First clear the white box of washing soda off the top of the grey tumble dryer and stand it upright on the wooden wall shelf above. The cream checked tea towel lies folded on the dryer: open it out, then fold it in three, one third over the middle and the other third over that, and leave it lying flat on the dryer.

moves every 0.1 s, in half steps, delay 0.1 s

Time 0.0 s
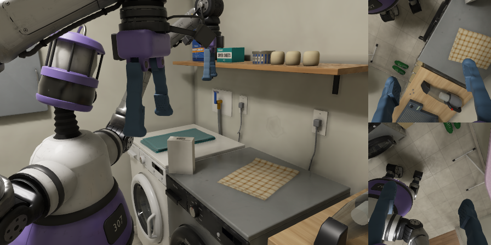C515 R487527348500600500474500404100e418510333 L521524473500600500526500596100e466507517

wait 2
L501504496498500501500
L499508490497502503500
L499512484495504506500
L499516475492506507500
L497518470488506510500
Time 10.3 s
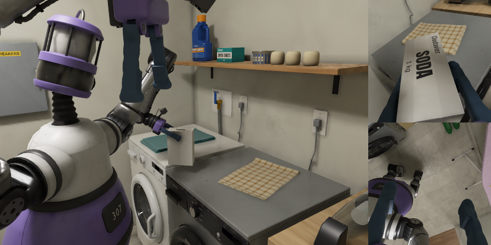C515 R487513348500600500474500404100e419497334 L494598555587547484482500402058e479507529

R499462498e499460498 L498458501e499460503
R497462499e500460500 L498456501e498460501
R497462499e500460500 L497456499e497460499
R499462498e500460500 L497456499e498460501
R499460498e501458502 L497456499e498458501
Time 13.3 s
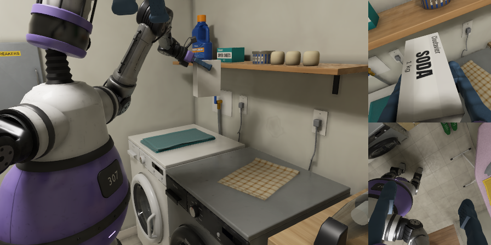C515 R487490348500600500474500404100e418472333 L528519577582547531536500407058e478474483

L512390519501482497500e497504484
L513390521501480497500e503504491
L520392523501478497500e513508500
L530396530501476497500e523512514
L545412538503482497500e530512535
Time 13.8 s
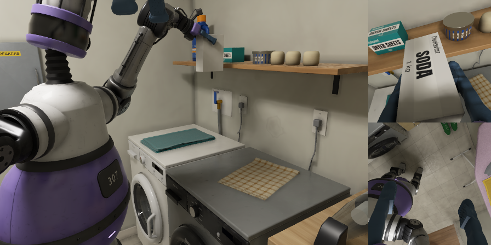C515 R487490348500600500474500404100e418472333 L533490584574548546553500415058e479476479

L562428545503492497500e529508558
L574450550e528512575
L582470554e530520583
L588486554e531526587
L589494552e527532592
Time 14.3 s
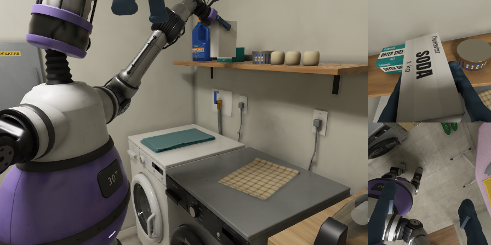C515 R487490348500600500474500404100e418472333 L553477598571547551558500419058e488480497

L581498546e520536592
L567498540e510536587
L555494535e501536590
L541494525e493534584
L520494510e492518547
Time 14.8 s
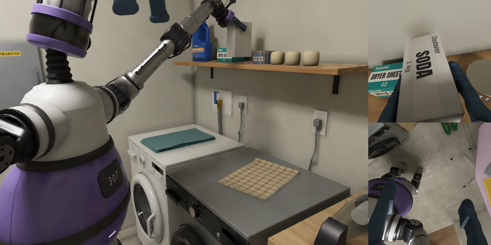C515 R487490348500600500474500404100e418472333 L573479611571547552558500419058e492490523

Le495504512
L496488493
hold
hold
hold
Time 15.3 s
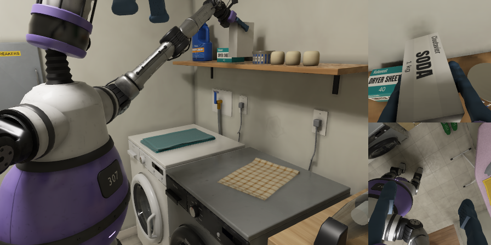C515 R487490348500600500474500404100e418472333 L575478611572547551558500419058e492493529

L495492497
L494490495
hold
L496492495
hold
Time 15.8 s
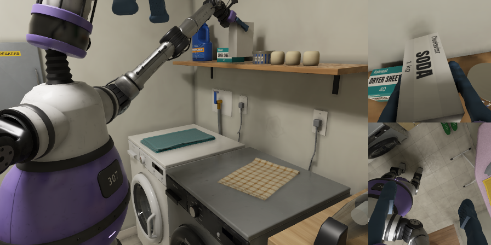C515 R487490348500600500474500404100e418472333 L575478611572547551558500419058e491493529

hold
L497502497
L497514497
L497520497
L499520496
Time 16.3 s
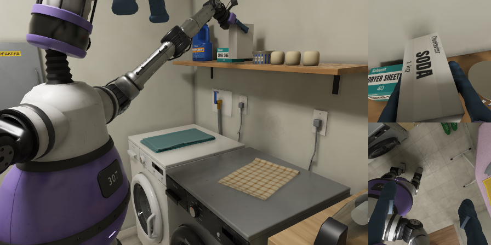C515 R487490348500600500474500404100e418472333 L575481611572546551558500419058e493493526

L497516497
L494508495
L494504495
L496502495
L497500497
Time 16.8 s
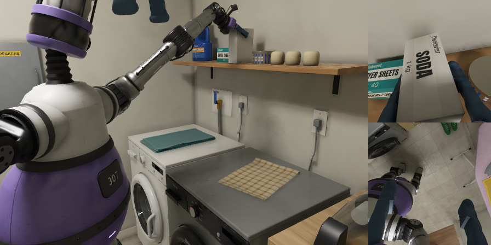C515 R487490348500600500474500404100e418472333 L575486611572547551558500419058e495493521

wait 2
L499496498500500500530
L500496500
hold
L492496494499500503500
L463492476
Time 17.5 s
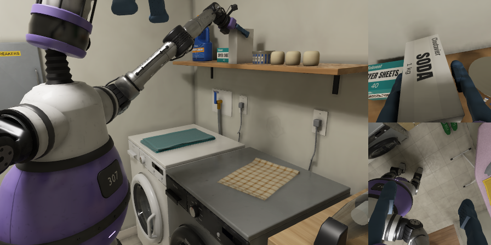C515 R487490348500600500474500404100e418472333 L575485611572546552558500419079e495493521

L433488452
L417488436500500500500
L416494432e470458398
L421512435
L425530435
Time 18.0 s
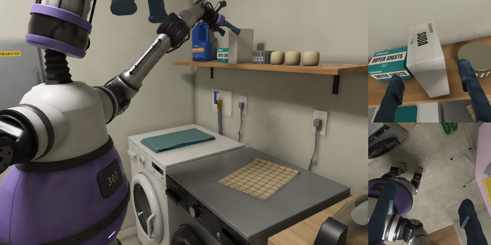C515 R487490348500600500474500404100e418472333 L558483598572546552558500419088e491483499

L431540434
L439548431
L454560433
L469574434497500503503
L487586439491498511500
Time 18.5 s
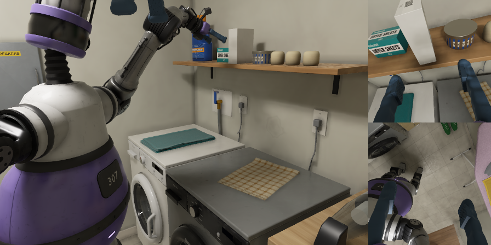C515 R487490348500600500474500404100e418472333 L540494580572546552558500419088e484481474

L501590443486498521505e507528456
L513594448484498522500e512530465
L520594450485498519507e518536469
L522592451487500519500e518538471
L521592452486500517500e517538474
